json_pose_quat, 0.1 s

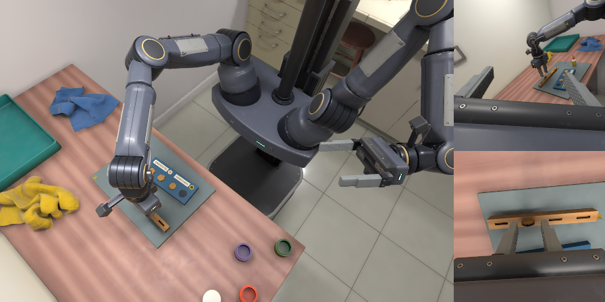R 617 -31 72, 4 0 -100, 0 -100 0, 35. L 313 292 349, 70 -71 -7, -67 -61 -44, 110. Base. Camera 681 280 841, -41 -30 -86, -66 75 5
{"right": {"position": [0.617, -0.031, 0.072], "rotation": [0.002, 1.000, -0.002, 0.019], "gripper": 0.035}, "left": {"position": [0.313, 0.292, 0.349], "rotation": [0.118, 0.593, -0.428, 0.672], "gripper": 0.110}, "base": [0.000, 0.000, 0.000]}

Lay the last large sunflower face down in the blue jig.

{"right": {"position": [0.621, -0.028, 0.071], "rotation": [0.003, 1.000, -0.002, 0.021]}, "left": {"rotation": [0.118, 0.593, -0.429, 0.672]}}
